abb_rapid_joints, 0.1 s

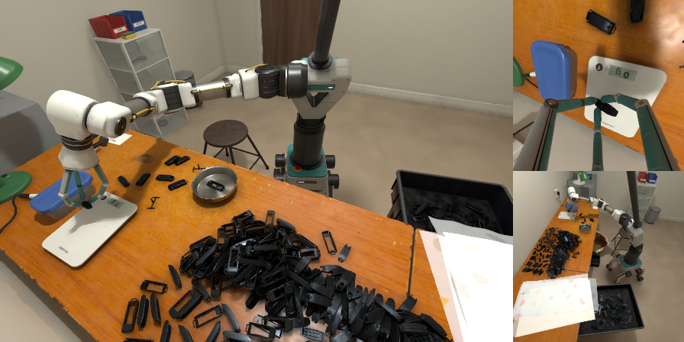R joints 119 71 -73 81 62 -102 -48, 697 -708 827, 16 -39 -91, 64 74 -20, 15, tips 0 -12 198, 12 5 199, -15 6 199. Torso joints 60. Base. Camera 1072 -126 1331, -71 -12 -69, -10 99 -7
MoveAbsJ [119.2,70.7,-73.0,80.9,62.5,-102.2,-48.1], vmax, fine, tool0;
g_MoveTo 14.7;
Set_thumb [0.0,-12.0,197.8];
Set_index [12.4,4.9,199.0];
Set_middle [-14.7,6.3,199.0];
Set_torso [60.4];
Set_base [0.0,0.0,0.0];

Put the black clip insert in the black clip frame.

MoveAbsJ [117.9,73.7,-70.0,86.9,65.5,-102.9,-34.0], vmax, fine, tool0;
g_MoveTo 0.0;
Set_thumb [0.0,-12.6,198.2];
Set_index [7.7,4.9,198.2];
Set_middle [-10.1,5.7,197.9];
Set_base [0.0,0.2,0.0];
